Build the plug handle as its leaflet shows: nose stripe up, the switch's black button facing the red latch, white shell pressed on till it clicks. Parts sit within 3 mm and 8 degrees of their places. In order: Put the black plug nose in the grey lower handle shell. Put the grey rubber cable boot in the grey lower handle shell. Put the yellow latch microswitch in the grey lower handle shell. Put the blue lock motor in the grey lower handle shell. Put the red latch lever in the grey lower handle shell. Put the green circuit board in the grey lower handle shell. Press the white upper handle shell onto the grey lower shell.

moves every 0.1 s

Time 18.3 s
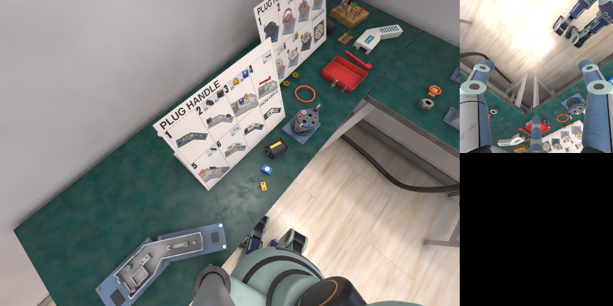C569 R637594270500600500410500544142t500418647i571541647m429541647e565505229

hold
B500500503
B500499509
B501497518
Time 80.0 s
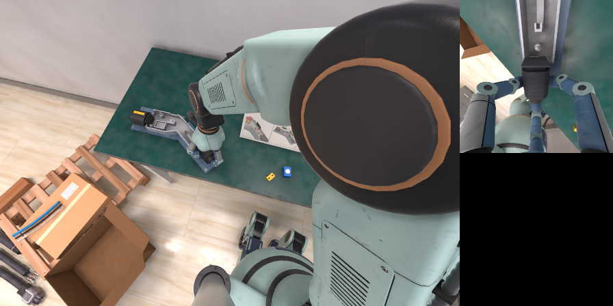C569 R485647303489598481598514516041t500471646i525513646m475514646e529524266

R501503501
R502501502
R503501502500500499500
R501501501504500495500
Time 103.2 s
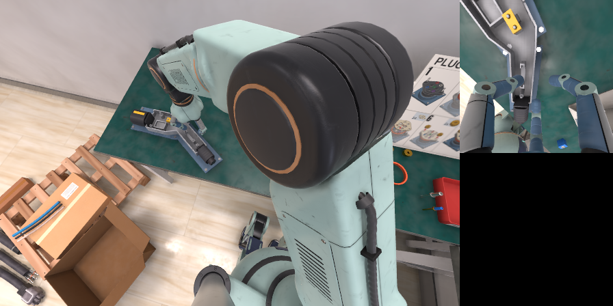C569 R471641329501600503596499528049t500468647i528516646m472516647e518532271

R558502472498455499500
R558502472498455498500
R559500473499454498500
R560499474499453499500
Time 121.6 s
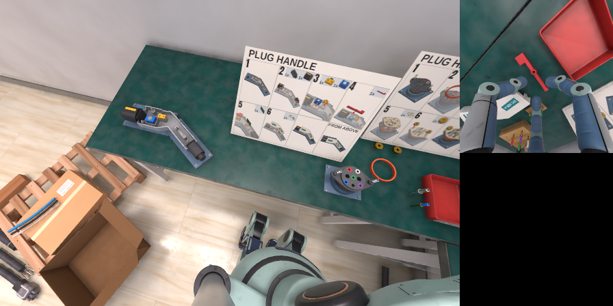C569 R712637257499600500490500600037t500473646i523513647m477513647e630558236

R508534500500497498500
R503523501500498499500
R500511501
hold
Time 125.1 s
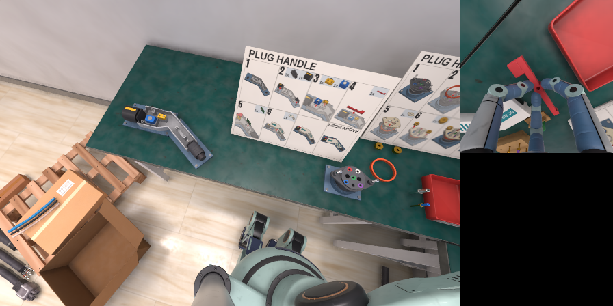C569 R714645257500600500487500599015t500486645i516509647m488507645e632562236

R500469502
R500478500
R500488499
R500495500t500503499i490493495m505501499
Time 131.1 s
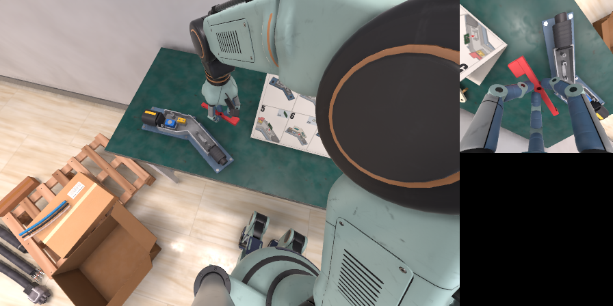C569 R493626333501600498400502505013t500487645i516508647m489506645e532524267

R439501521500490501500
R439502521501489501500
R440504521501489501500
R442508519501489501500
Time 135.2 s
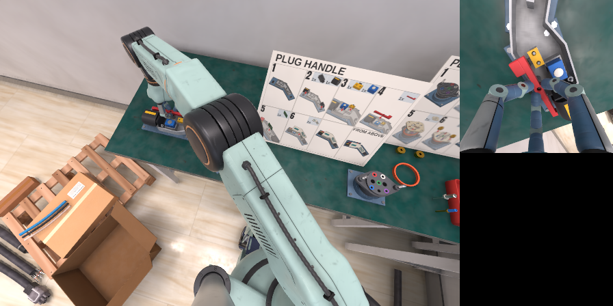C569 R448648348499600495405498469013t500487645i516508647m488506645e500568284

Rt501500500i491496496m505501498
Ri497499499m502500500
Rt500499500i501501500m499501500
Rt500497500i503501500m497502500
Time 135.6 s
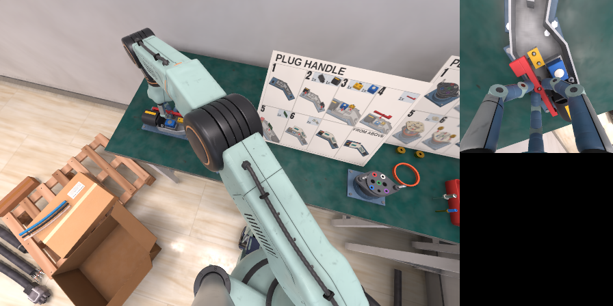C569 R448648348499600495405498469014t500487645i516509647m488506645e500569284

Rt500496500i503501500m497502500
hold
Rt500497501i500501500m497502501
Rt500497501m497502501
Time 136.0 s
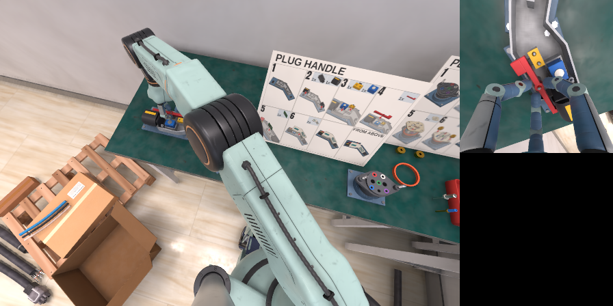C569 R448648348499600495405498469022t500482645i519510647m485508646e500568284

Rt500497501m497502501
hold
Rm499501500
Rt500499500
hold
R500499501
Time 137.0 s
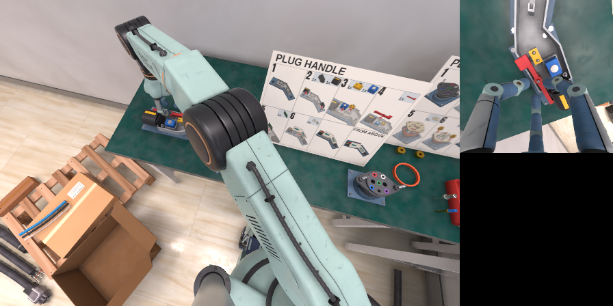C569 R449638348499600496405498469026t500479646i519511647m482510646e501564283

R511472485503499500500
R514486480
R514495481502500499500
R512500485
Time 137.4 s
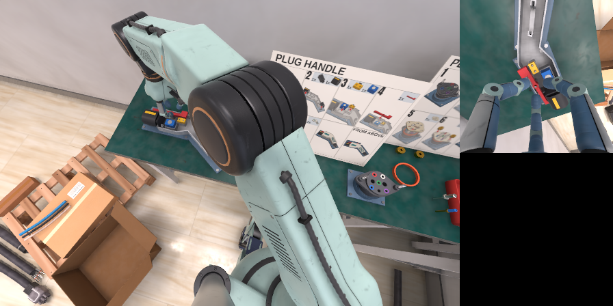C569 R455633340500600500405500468026t500479646i519511647m482510646e507546277

R507501492
R503500498500500500500
hold
R500500500
hold
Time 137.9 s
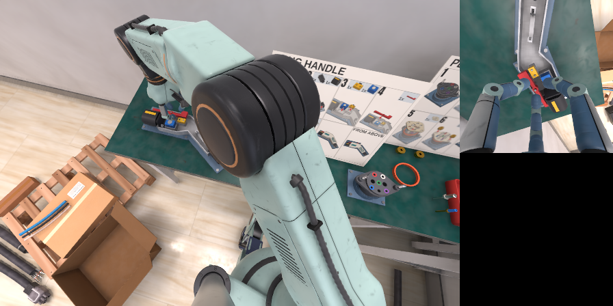C569 R456633339500600500405500468026t500479646i519511647m482510646e509543275

B501497500
B502493500
B503489500
B503484500
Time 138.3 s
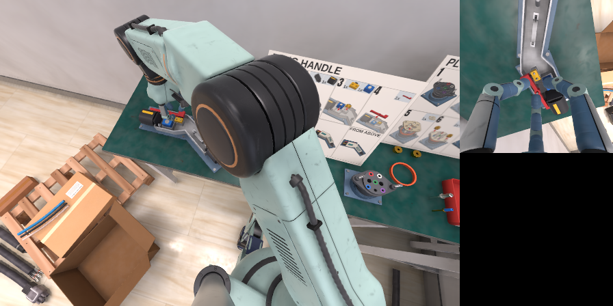C569 R456633339500600500405500468026t500479646i519511647m482510646e508543276

B504480500
B506476499
B507473499
B507469499
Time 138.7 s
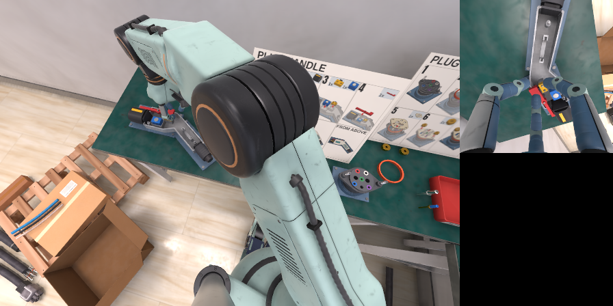C569 R456633339500600500405500468026t500479646i519511647m482510646e507543276

B508467500
B509465500
B509464500
B508463499
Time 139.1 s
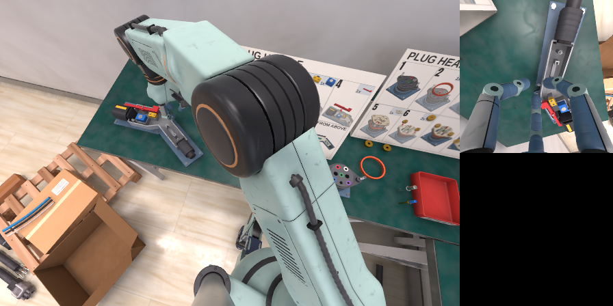C569 R456633339500600500405500468026t500479646i519511647m482510646e507543276

B509462499
B509463499
B509464500
B508466500
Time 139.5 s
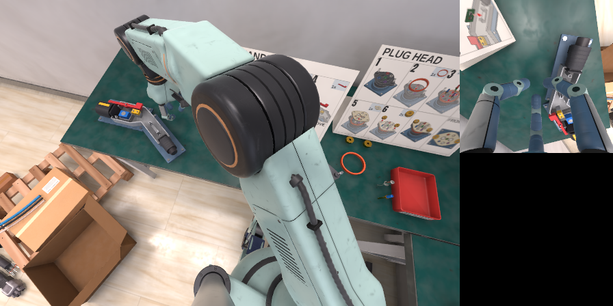C569 R456633339500600500405500468026t500479646i519511647m482510646e507543276

B507468499
B507471499
B506475500
B505479500
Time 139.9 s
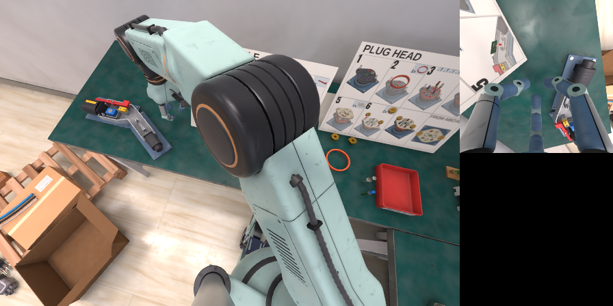C569 R456633339500600500405500468026t500479646i519511647m482510646e508543276

B504482500
B503486500
B502490500
hold
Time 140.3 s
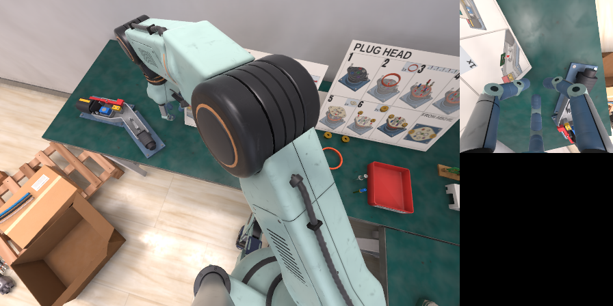C569 R456633339500600500405500468026t500479646i519511647m482510646e508543276

hold
hold
hold
hold
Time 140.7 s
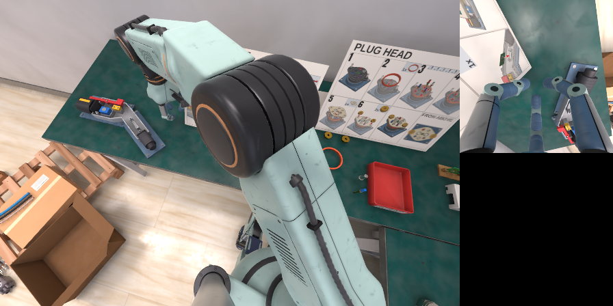C569 R456633339500600500405500468026t500479646i519511647m482510646e509543275

hold
hold
hold
R504493499t500498500i501501499m498501500
R512487498
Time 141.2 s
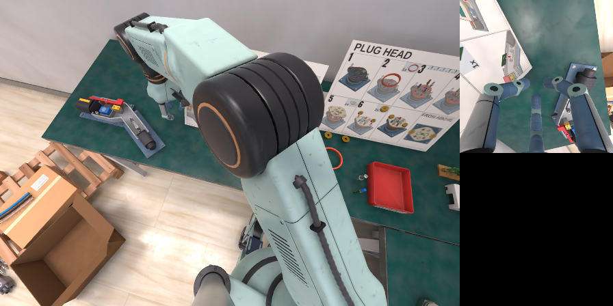C569 R457631339500600500405500468028t500478646i519511646m481510646e510542275

R529487496
R545489493i501500500
R556494491
R561498489
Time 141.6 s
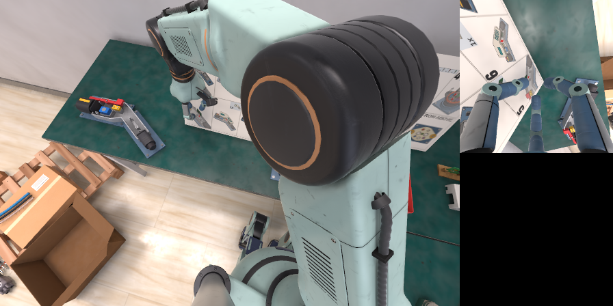C569 R478628335499600500405499468030t500477646i520511646m480511646e521531271

R564500488
R564500487
R563500486
R562499486
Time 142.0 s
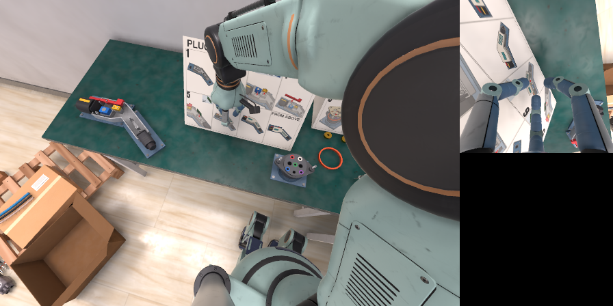C569 R505628330499600500405499468030t500477646i520511646m480511646e537521264

R566499487
R568499488
R566500488
R566501488
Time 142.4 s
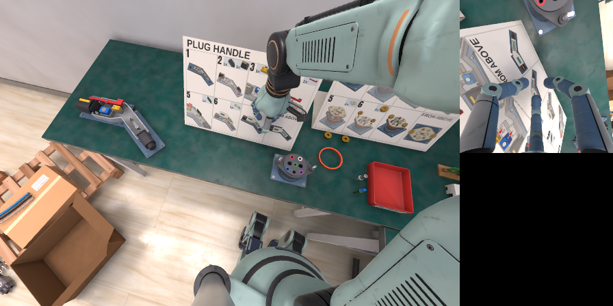C569 R535627324499600500405499468030t500477646i520511646m480511646e549515256

R564500489
R564498489
R563498488
R564498488500501499500
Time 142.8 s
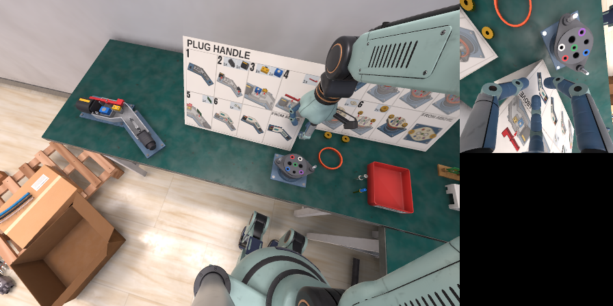C569 R559627320499600500405499468030t500477646i520511646m480511646e558512250

R564500487500507499500
R566501487500516499500
R565502488499528499500
R563501489499539499500
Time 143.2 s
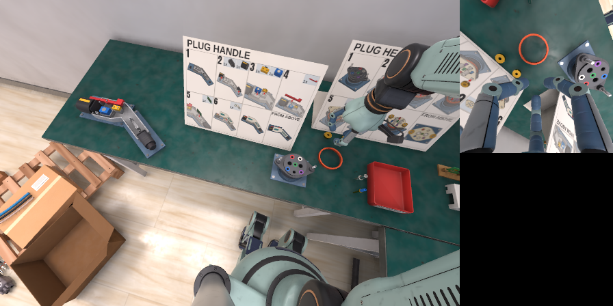C569 R587627314499600500400499491030t500477646i520511646m480511646e565512248

R564500487499545499500
R564499485500546499500
R564499486500546499500
R564500487499545499500
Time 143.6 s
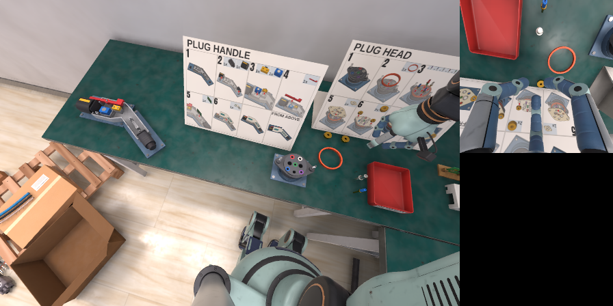C569 R615627307499600501417499556030t500477646i520511646m480511646e574515249

R566500487499545499500
R567500486499545499500
R567501487500545499500
R566503489500545499500
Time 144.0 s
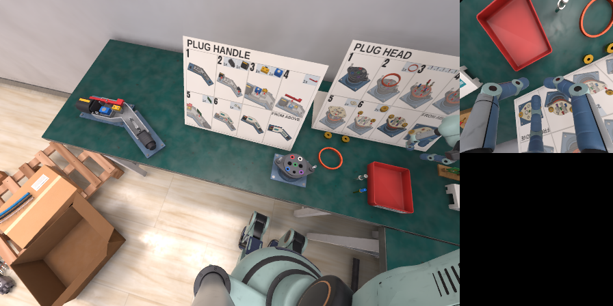C569 R648627301499600500480499598030t500477646i520511646m480511646e587522251

R563503489500545499500
R562501488500545499500
R563500489500543499500
R564501489500542499500
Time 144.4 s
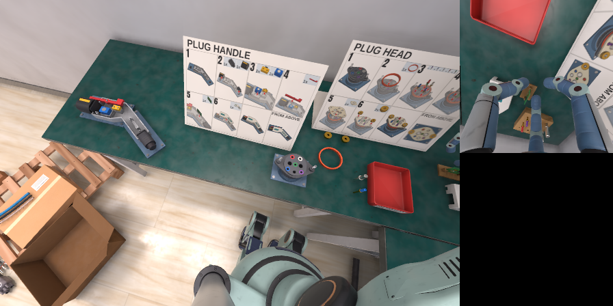C569 R675627296499600500545500589030t500477646i520511646m480511646e604534253

R559506489500542499500
R553512489500543499500
R540520491500542500500
R526525495500537499500
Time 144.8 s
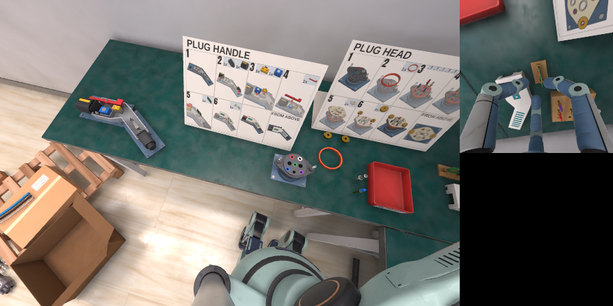C569 R695634291499600500589501546030t500477646i520511646m480511646e619552252

R515523498500528499500
R506516499500518499500
R501508499500509499500
hold
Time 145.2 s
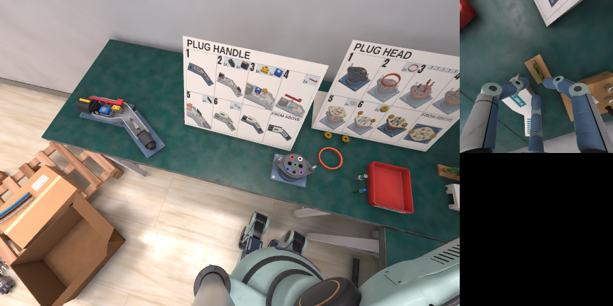C569 R698640291500600500597500523030t500477646i520511646m480511646e623559252

hold
hold
hold
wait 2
R500506501
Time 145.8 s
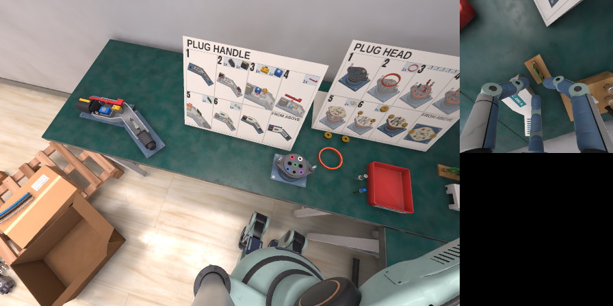C569 R698639291500600500597500524030t500477646i520511646m480511646e622558252

R500512502
R500517503
R501519502500501500500
R501518501
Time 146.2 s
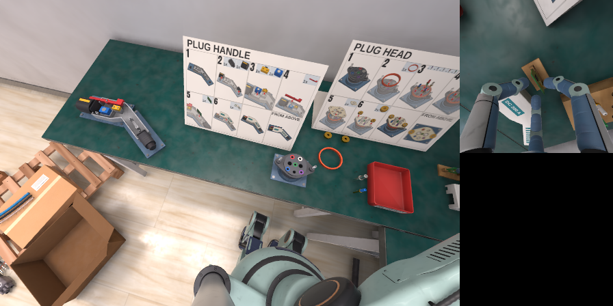C569 R698647292500600500597500523030t500477646i520511646m480511646e624562253

R500514501
hold
R500502500
hold
Rt500504500i496498500m504498500
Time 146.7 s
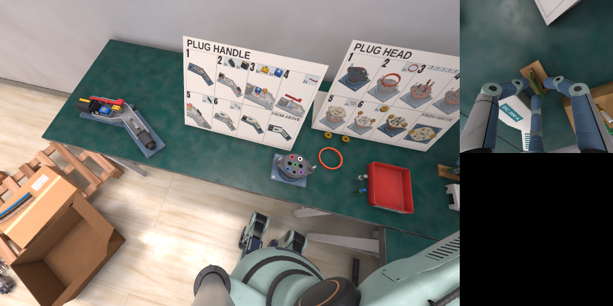C569 R698650292500600500597500523030t500477646i520511646m480511646e624564254

hold
Rt500504500m504498500
Rt500504500i496498500m504498500
Rt500504500m504498500
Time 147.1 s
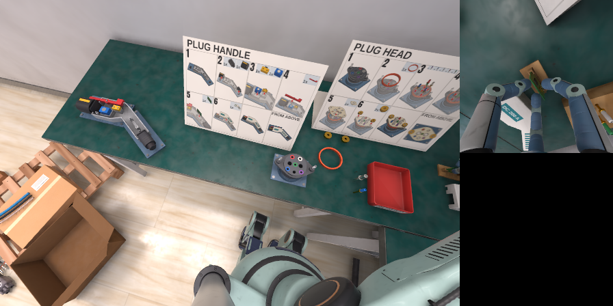C569 R698650292500600500597500523020t500482646i516509646m484509646e624563254

Rt500504500i496498500m504498500
Rt500504500i496498500m504498500
Rt500504500i496498500m504498500
Rt500504500i496498500m504498500
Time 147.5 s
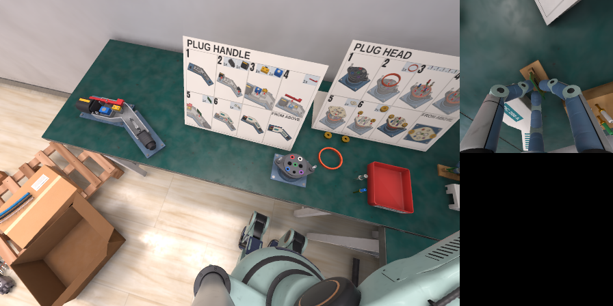C569 R698650292500600500597500523012t500487646i512507646m488507647e624563254

Rt500504500i496498500m504498500
Rt500504500i496497500m504498500
Rt500504500i500499500m505497500
Rt500499500m505497500
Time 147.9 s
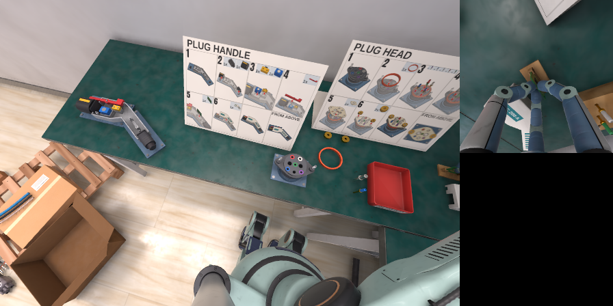C569 R698650292500600500597500523003t500491647i509505647m492504647e624563254

Rt500502498i495497497m504498497
Rt500505497i491495495m507497495
Rt500504498i493496497m504499496
Ri494497497
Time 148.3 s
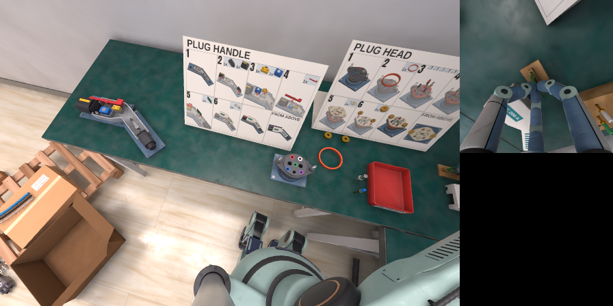C569 R698650292500600500597500523001t500492646i509505647m493503646e624563254

R500498500
R500493500m505498498
R500486499i494496497
R499480499
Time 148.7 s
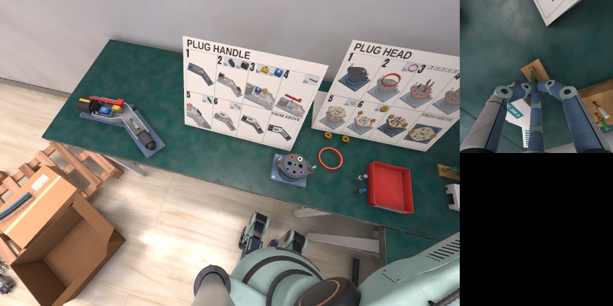C569 R698647292500600500597500523001t500492646i509505647m493503646e624562253

R500478499t500504499m505498497
R500482500
R501488500t500504498i493496496
Rm506498497
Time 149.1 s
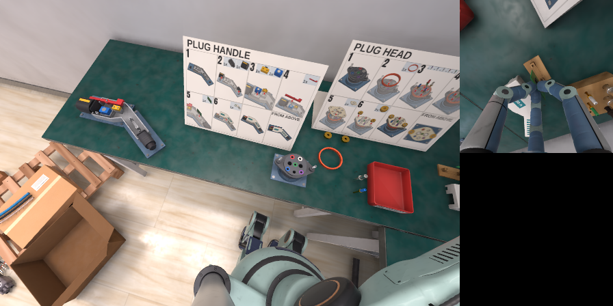C569 R698640292500600500597500523001t500492646i509505647m493503646e623559253

R500498500
hold
hold
Rt500504498 B500501500
